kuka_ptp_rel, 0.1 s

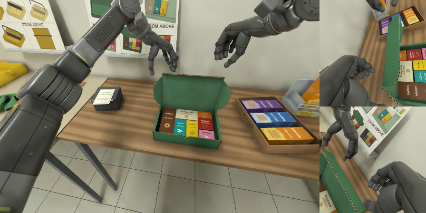R joints 114 38 -75 89 88 -66 23, 599 -98 293, 14 18 -97, 82 52 22, 24, tips 15 27 125, 21 66 126, 4 67 126, -12 67 122, -28 69 109. L joints 104 20 -62 50 97 -88 -24, 634 100 226, -14 -5 -99, -51 86 3, 71, tips 15 -4 125, 21 -90 126, 4 -90 125, -13 -90 121, -27 -88 109. Torso joints 188. Base. Head 11 34. Camera 161 16 476, 72 16 -68, 18 -98 -3

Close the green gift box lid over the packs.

R: PTP_REL {A1 -0.54, A2 -1.13, A3 0.63, A4 -3.88, A5 2.95, A6 -1.84, A7 -5.18}
R: GRIP(33.0)
R: SET_thumb({thumb_x 0.0, thumb_y -5.1, thumb_z 0.0})
R: SET_index({index_x 0.0, index_y 6.1, index_z 0.0})
R: SET_middle({middle_x 0.0, middle_y 5.1, middle_z 0.0})
R: SET_ring({ring_x 0.0, ring_y 6.1, ring_z 0.0})
R: SET_little({little_x -0.1, little_y 5.0, little_z 0.0})
L: GRIP(70.3)
